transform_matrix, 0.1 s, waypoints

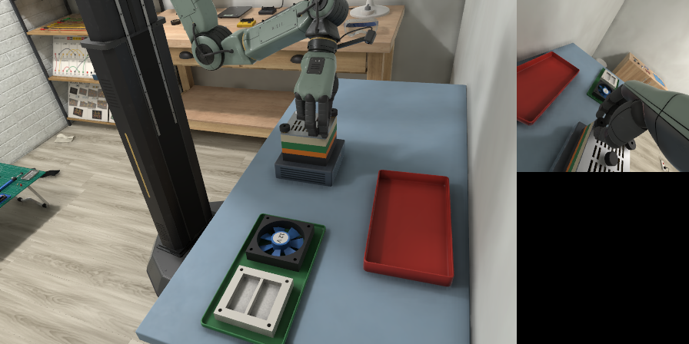R 564 -95 154, 0 0 -100, 10 -100 0, 16, tips 19 39 148, 30 75 150, 7 73 149, -13 49 75. Camera 876 -818 623, -46 66 -60, 86 50 -12
matrix: 0.995 0.099 0.000 0.564 0.099 -0.995 0.000 -0.095 0.000 0.000 -1.000 0.154; gripper: 0.016; thumb: 0.019 0.039 0.148; index: 0.030 0.075 0.150; middle: 0.007 0.073 0.149; ring: -0.013 0.049 0.075

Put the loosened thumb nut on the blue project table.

matrix: 0.937 0.348 0.000 0.564 0.348 -0.937 0.000 -0.096 0.000 0.000 -1.000 0.154; gripper: 0.000; thumb: 0.022 0.061 0.141; index: 0.029 0.064 0.146; middle: 0.007 0.066 0.145; ring: -0.013 0.049 0.072
